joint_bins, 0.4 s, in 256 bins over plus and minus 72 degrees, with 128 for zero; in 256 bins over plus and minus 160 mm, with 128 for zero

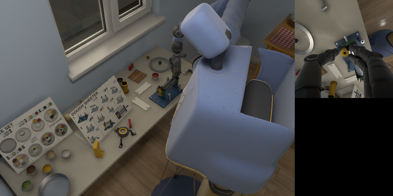R joints 61 98 -102 115 -51 -13 -27, 348 -690 161, 1 0 -100, -63 77 0, 26, tips 0 -25 177, 15 24 178, -15 23 178. Torso joints 911. Base. Camera 46 692 1523, 23 -60 -77, -94 -35 0

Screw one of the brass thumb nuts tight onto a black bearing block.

129 128 128 128 128 128 56 44 128 128 128 128 128 128 128 128 128 128 128 128 128
